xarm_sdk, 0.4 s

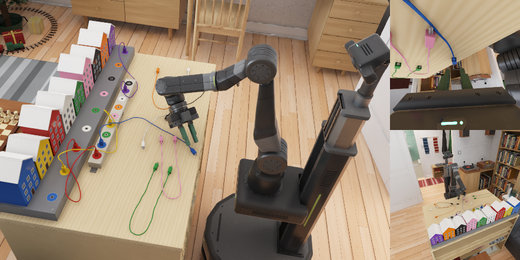R 385 63 913, -50 58 -64, -76 -65 0, 24. Base. Camera 299 1066 1962, 6 -71 -70, -99 -15 7
arm.set_servo_cartesian([385.0, 63.4, 913.0, 179.8, 49.9, -49.6])
arm.set_gripper_position(184)
base.move(0.0, 0.0, 0.0)

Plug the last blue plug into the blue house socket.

arm.set_servo_cartesian([378.0, 72.5, 884.6, 179.8, 49.9, -49.6])
base.move(-0.1, 0.0, 0.0)
